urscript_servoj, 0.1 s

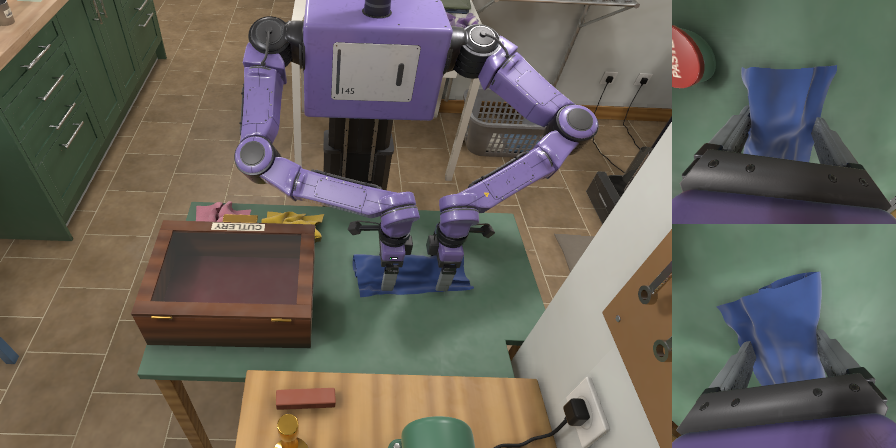R joints 57 9 101 82 -87 -111 17, 455 44 18, 0 0 -100, -100 1 0, 84. L joints 69 48 88 106 -82 -92 -2, 454 175 19, 0 0 -100, 100 0 0, 83. Torso joints 834. Base. Camera 1150 -117 931, -68 3 -73, 0 100 4
servoj([1.0028, 0.1533, 1.7689, 1.4386, -1.5117, -1.9374, 0.2912]) # right
rq_move(26) # right
servoj([1.2054, 0.8404, 1.5307, 1.8565, -1.4244, -1.6079, -0.0368]) # left
rq_move(30) # left
set_torso([0.834])
set_base([0.000, 0.000, 0.0000])

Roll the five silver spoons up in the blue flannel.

servoj([1.0018, 0.1611, 1.7631, 1.4569, -1.5085, -1.9396, 0.3058]) # right
rq_move(34) # right
servoj([1.2073, 0.8469, 1.5266, 1.8738, -1.4263, -1.6088, -0.0250]) # left
rq_move(38) # left
set_base([0.000, 0.000, 0.0006])
